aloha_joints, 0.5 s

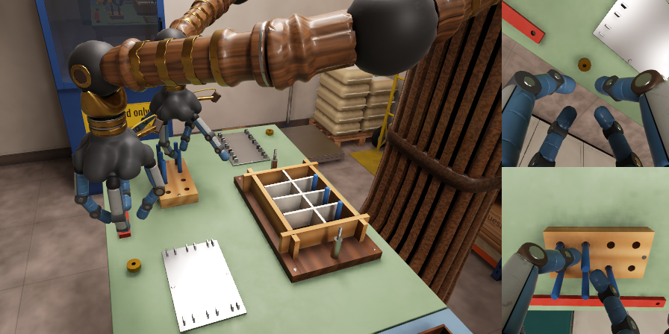R joints 42 67 -103 92 66 -79 10, 680 -181 956, 0 0 -100, 71 71 0, 24, tips 0 -22 179, 146 0 158, 0 22 179, -146 0 157. L joints 19 73 -93 56 77 -79 31, 842 125 1007, -1 0 -100, -99 13 1, 41, tips 0 30 179, 31 0 179, 0 -30 179, -31 0 179. Torso joints 543. Base. Camera 829 722 1475, -32 -78 -53, -94 35 5
[0.337, 1.270, -1.615, 0.977, 1.342, -1.372, 0.543, 0.21, 0.000, 0.030, 0.179, 0.031, 0.000, 0.179, 0.000, -0.030, 0.179, -0.031, 0.000, 0.179, 0.736, 1.170, -1.793, 1.601, 1.150, -1.380, 0.166, 0.12, 0.000, -0.022, 0.179, 0.146, 0.000, 0.158, 0.000, 0.022, 0.179, -0.146, 0.000, 0.157, 0.543, 0.000, 0.000, 0.000]

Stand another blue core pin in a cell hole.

[0.337, 1.270, -1.615, 0.976, 1.342, -1.372, 0.543, 0.21, 0.000, 0.030, 0.179, 0.031, 0.000, 0.179, 0.000, -0.031, 0.179, -0.030, 0.000, 0.179, 0.736, 1.160, -1.799, 1.592, 1.138, -1.370, 0.162, 0.03, 0.000, -0.011, 0.179, 0.146, 0.000, 0.157, 0.000, 0.012, 0.179, -0.146, 0.000, 0.158, 0.543, 0.000, 0.000, 0.000]
